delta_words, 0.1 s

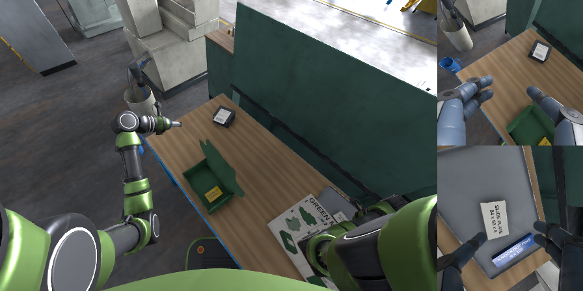R 628 881 153, 32 94 14, 85 -35 39, 72, tips 0 -45 146, 12 44 147, -12 44 147. L -217 640 515, 12 76 63, 99 -7 -11, 51, tips 0 35 145, 12 -34 147, -12 -34 146. Base. Head 0 58. Camera 1804, 0 85 53, 100 0 0

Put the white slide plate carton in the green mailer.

R left 1 down 43 near 2 tipnear 4 tipleft 9 open 1t500500500i500501500m500500500 L right 0t500500500i500500500m500500500 B500500500 E500500
